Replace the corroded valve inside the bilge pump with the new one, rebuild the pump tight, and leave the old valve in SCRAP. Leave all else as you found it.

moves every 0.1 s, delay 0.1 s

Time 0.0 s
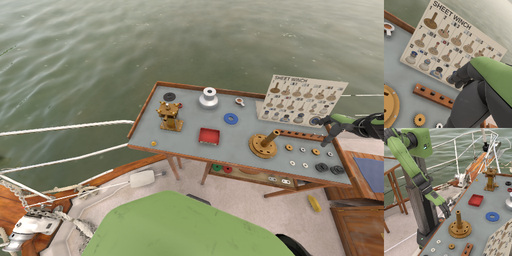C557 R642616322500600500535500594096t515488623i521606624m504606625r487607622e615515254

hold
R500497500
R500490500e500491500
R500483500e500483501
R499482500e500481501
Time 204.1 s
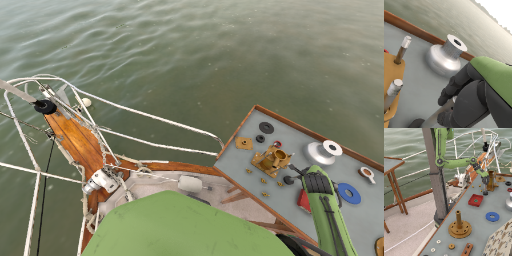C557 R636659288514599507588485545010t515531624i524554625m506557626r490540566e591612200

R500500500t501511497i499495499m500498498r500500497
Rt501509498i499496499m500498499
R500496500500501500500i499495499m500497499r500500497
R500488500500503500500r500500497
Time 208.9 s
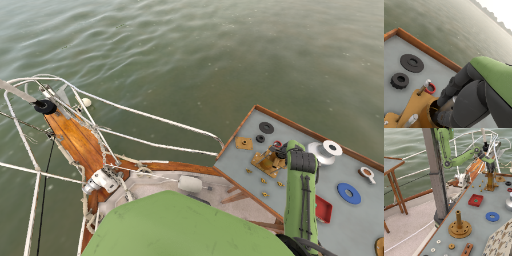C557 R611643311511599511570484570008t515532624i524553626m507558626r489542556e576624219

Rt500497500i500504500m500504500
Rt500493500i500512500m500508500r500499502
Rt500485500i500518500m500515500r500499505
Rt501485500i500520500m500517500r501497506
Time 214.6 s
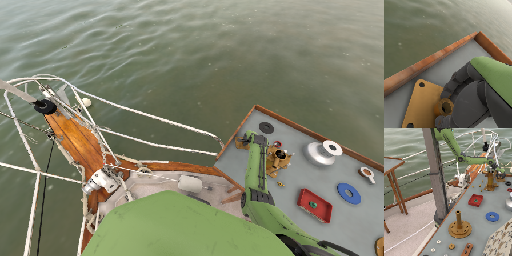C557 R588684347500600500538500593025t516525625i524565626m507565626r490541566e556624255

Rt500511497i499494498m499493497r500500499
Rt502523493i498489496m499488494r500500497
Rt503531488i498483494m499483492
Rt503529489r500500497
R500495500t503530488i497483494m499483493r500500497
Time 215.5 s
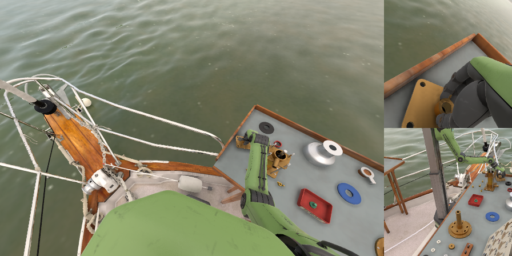C557 R588679346500600500538500592020t516528624i524564625m505564626r490541560e556624254

R512447499501504499500r500501497
R515444498501504499500r500501498
R517445497500505499500
R517445494500506499500
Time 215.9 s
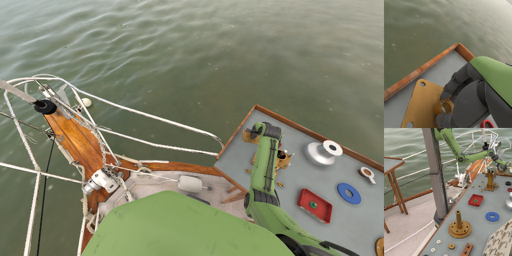C557 R593658346501600501543499590020t516528624i523564625m505564626r490542557e559623255

R517447490500507499500
R516453483499508499500
R517460473499510499500
R516468463500513500500
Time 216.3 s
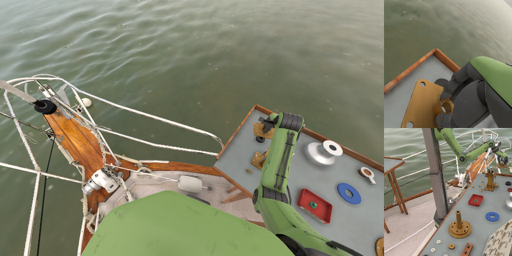C557 R600637342502600500552499585020t516528624i523564625m505564626r490542556e567620257

R516474455500516499500
R516480452500516499500
R515485453499516498500
R512492461499514499500
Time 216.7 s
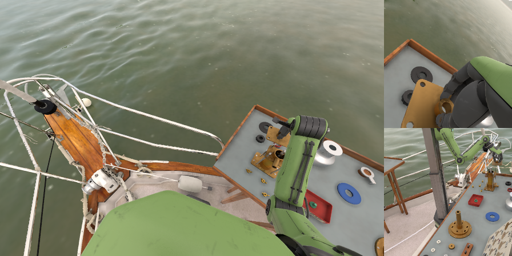C557 R607626324503600500569497572020t516528624i523564625m505564626r490542556e576620247

R509500472499511500500
R505507483500508500500t502530488r500501499
R503512491500504501500
R501511496
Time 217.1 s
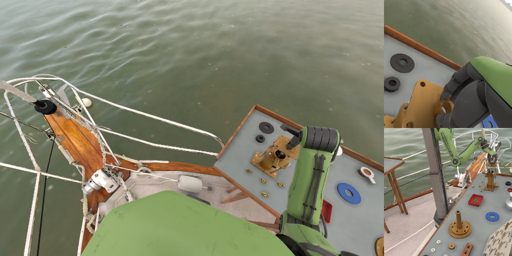C557 R611625312504600499580497560020t516528624i523564625m505564626r490543556e581620237

R500505499
hold
hold
R499502500500498499500
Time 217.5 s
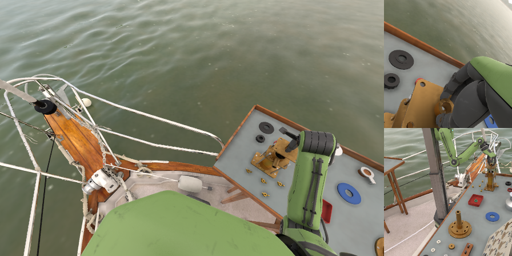C557 R611629311503600499581498559020t515528624i523564625m505564626r490543555e581621235

R498505500500497499500
R498508500500497499500
R499508500
R499509499
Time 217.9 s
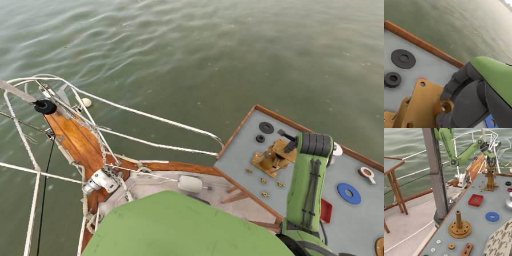C557 R611631311505600499579497561020t515528624i523564625m505564626r490543555e580622233

R499510499501500501500
R500511500t501530489
R500512500
R499511499500500501500
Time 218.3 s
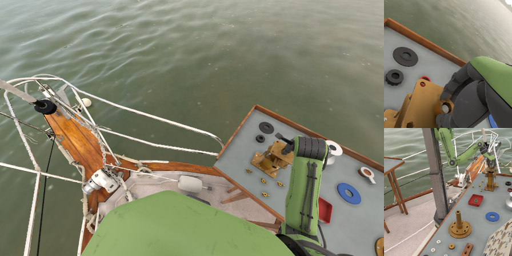C557 R611636311504600500579497561020t515528624i523564625m505564626r490543555e579623230

R499509500
R500511500500500501500
R500513500
hold
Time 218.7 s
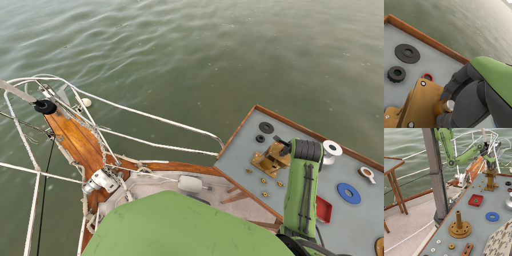C557 R611641311503600500579498561021t514528624i523563625m505564626r490543555e578623229

R499501499
hold
hold
R499500500t501523492i498487496m500488495
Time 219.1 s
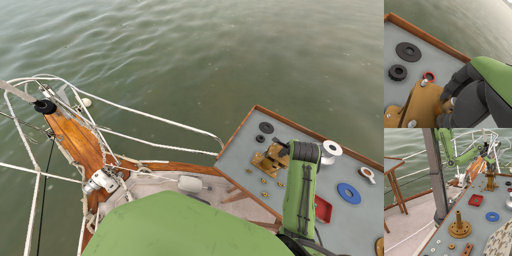C557 R611643311502600500579498561021t514528624i523563626m505564626r490543555e577624228

Rt500508498i500496499m500496499
Rt500499500i500501500m500501500
Rt500498500i500502500m500502500
R500500500t500497500i499503500m500503500
Rt500496500i500504500m500504500
Rt500489500i500511500m500512499r500498504
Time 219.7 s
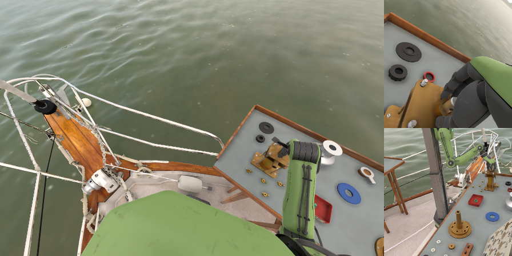C557 R611643311502600500579498562027t515525624i523567626m505567626r490543555e577624228

Ri500512500m501512499r500497506
Rr500498508
hold
Rr500500504
